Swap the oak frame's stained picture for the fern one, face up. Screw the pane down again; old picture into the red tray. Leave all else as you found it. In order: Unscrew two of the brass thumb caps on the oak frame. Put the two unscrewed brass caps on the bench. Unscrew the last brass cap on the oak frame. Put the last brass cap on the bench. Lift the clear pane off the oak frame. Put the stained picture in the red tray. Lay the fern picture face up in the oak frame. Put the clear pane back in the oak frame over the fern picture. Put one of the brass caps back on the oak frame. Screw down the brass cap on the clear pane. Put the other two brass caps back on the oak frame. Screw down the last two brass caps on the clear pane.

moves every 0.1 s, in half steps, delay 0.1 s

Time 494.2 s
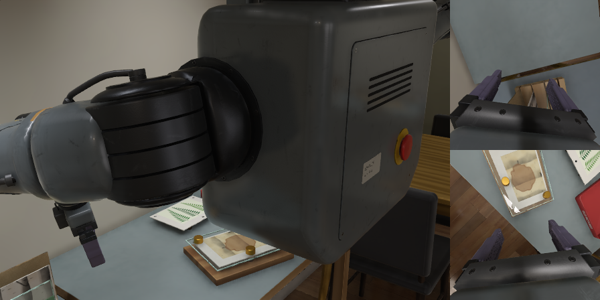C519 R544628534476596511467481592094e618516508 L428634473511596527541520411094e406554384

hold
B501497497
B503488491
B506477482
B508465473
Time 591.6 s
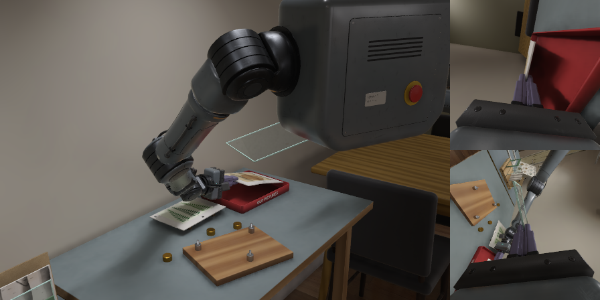C519 R557594570411521460481402491002e681583553 L508657623568520571486598485003e466596510

L498512500494500505523
L500506500
hold
hold
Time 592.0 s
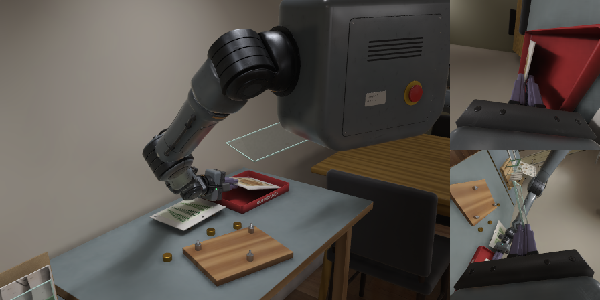C519 R557594570411521460481402491002e681583553 L508660624567525570483597481015e466595511

hold
hold
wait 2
L500502502496500504512
L502504502491500509500
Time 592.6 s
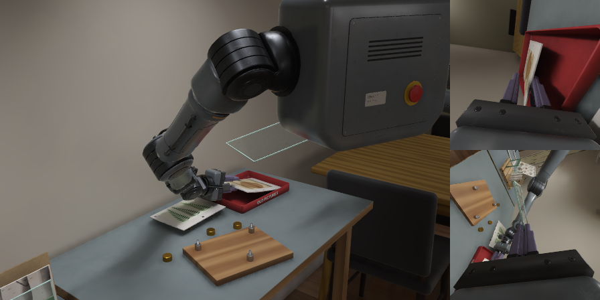C519 R557594570411521460481402491002e681583553 L508660623567525570483597481026e466595511

L502506504485500514500
L502510504480500518500
L503512506476500523500
L504514504473500525500
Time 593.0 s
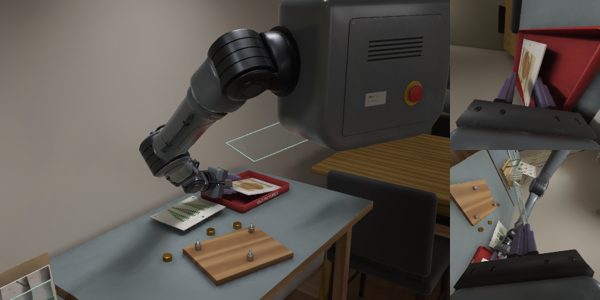C519 R557594570411521460481402491002e681583553 L508661624564539567473592472038e464592512

L504514504473500525500
L502516504475500525500
L500518502475500525500e513466543
L500518500474500523500
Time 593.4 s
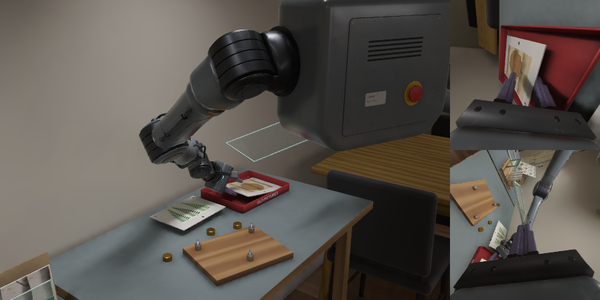C519 R557594570411521460481402491002e681583553 L509665625554563557457578455038e464587518

L498512498480500518500
L493506493485500514500
L488494487
L488478487496500502500
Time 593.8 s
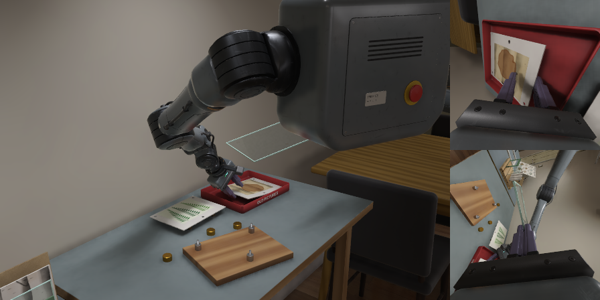C519 R557594570411521460481402491002e681583553 L508668624543578546447563444038e467581525

L486462487500500500500
L489446489504500498512
L482440480507500493500
L470442471509498491500e437488447
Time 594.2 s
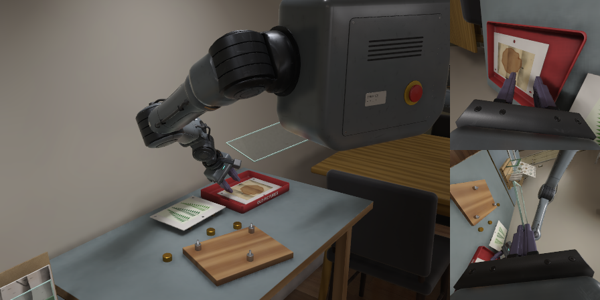C519 R557594570411521460481402491002e681583553 L506660621543578546446563444038e459579521

L455456455513498488500e433494427
L443470442515498486500e435502411
L436486433515498486500e442506402
L432492431517498486500e452504401
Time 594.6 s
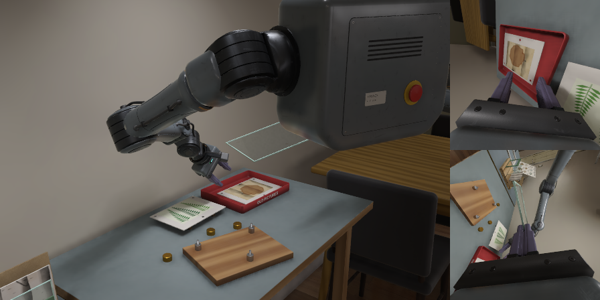C519 R557594570411521460481402491002e681583553 L496649612548570553453572449050e445578506

L429494430517498486500e459498404
L429496428515498486500
L429498430515498486500
L429498430517498486500
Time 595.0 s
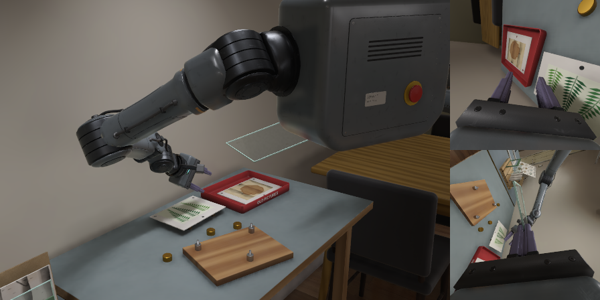C519 R557594570411521460481402491002e681583553 L481648597553558562461582457050e436577484

L427496430517498486500
L429496428515498486500
L429498430515498486500
L432504431515498486500
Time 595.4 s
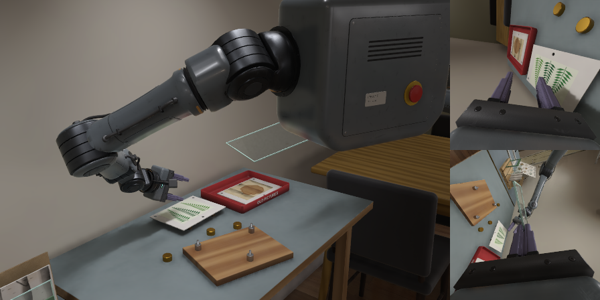C519 R557594570411521460481402491002e681583553 L465647581558544569471590466050e432575467

L441516440515498488500
L452524453513498488500
L468526469511498491500
L482522484507500495500
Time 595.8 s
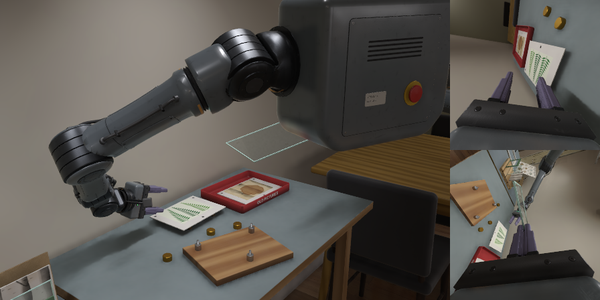C519 R557594570411521460481402491002e681583553 L452650567560531573480595476050e433576458

L493514495
hold
hold
hold
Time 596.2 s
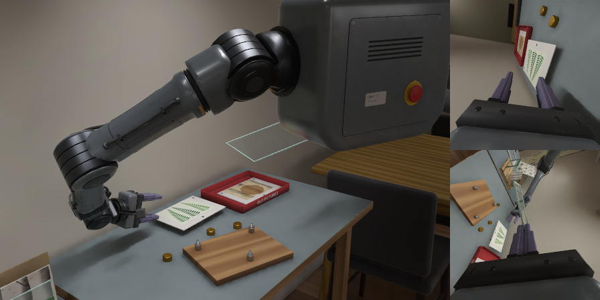C519 R557594570411521460481402491002e681583553 L449653565561527574482596479050e434578459

L502508500502500498500
L502520502504498496500
L504534504507498493500
L507544507509500493500
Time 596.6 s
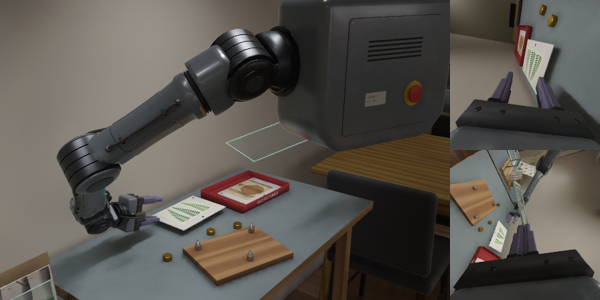C519 R557594570411521460481402491002e681583553 L449656566561525575485597481050e435580460

L514544513509500493500
L516536518509500493500
L519522522
L519510526502498498500
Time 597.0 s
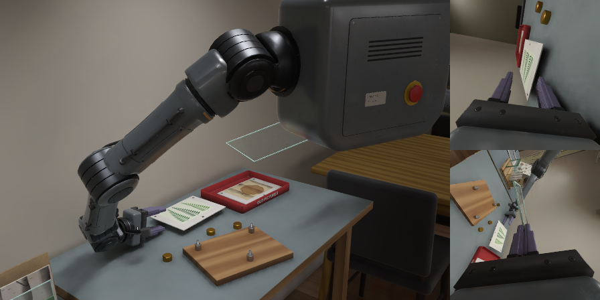C519 R557594570411521460481402491002e681583553 L452665568562516576490599488050e442590468

L519502526
L519500524
L514500520
L510500513
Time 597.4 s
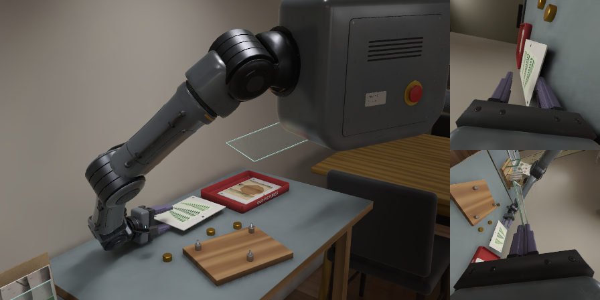C519 R557594570411521460481402491002e681583553 L457665574562515577491599488050e444592471

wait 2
L500500500
L500500500500500500460
L500500500500500500460
L500500500500500500460
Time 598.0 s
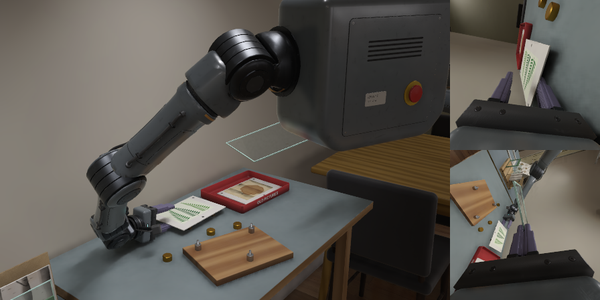C519 R557594570411521460481402491002e681583553 L458665575562515577491599488050e445593472

L500500500500500500460
L500500500500500500470
hold
hold
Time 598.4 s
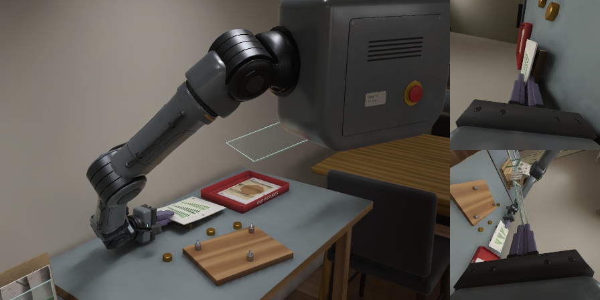C519 R557594570411521460481402491002e681583553 L458665575562515577491599488003e445593472

hold
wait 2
L500492500502500500500
L500484500506500497500
L498476500509500493500
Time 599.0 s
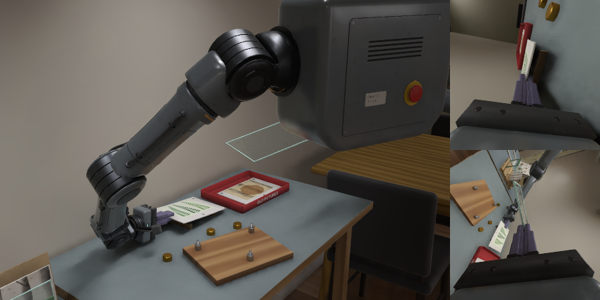C519 R557594570411521460481402491002e681583553 L458665575562515577491599488003e444593472

L500466500511502491500
L506454497513504488500
L511448491511506491500
L527450475507514493500e479476474
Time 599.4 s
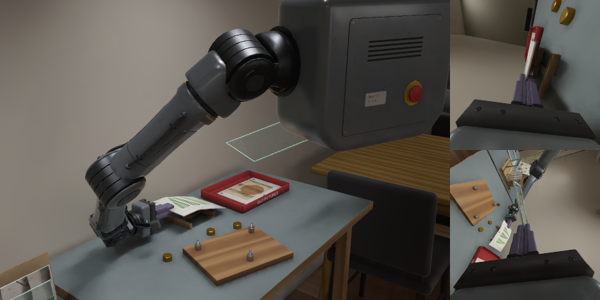C519 R557594570411521460481402491002e681583553 L458657575564505577497600496003e444593470

L544456459504520496500e472466471
L562470443502524498500
L575486431502526500500
L576496429502524500500
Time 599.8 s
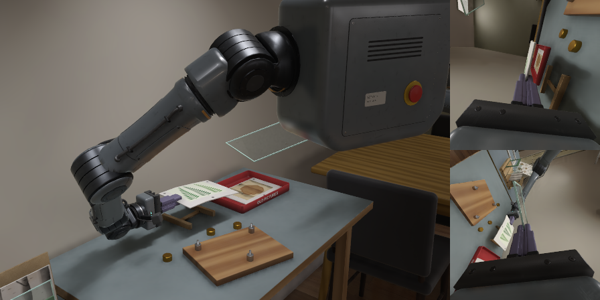C519 R557594570411521460481402491002e681583553 L467648566573500568500600500003e439587463

L571498435500522500500
L553500452500518500500
L531500470500512500500
L515500486500506500500
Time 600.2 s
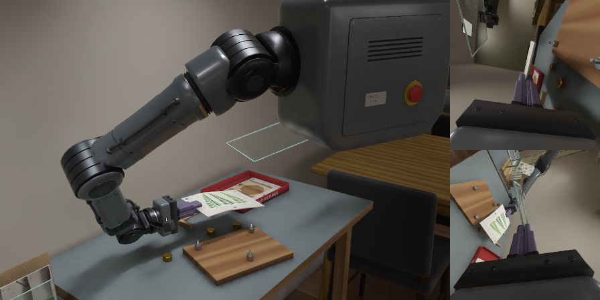C519 R557594570411521460481402491002e681583553 L482647552583500555500600500003e437583459

L506500495
hold
hold
B499500500
B491503500
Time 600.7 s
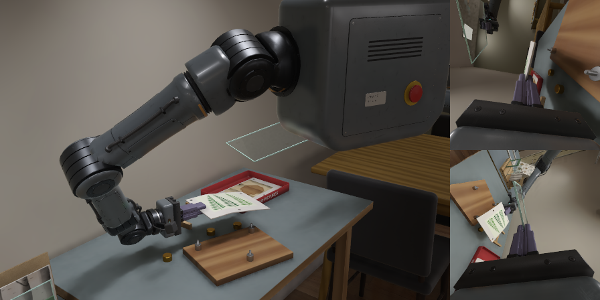C519 R557594570411521460481402491002e681583553 L484647550585500553500600500003e436582459

B477507500
B462510499
B453512499
B451513499
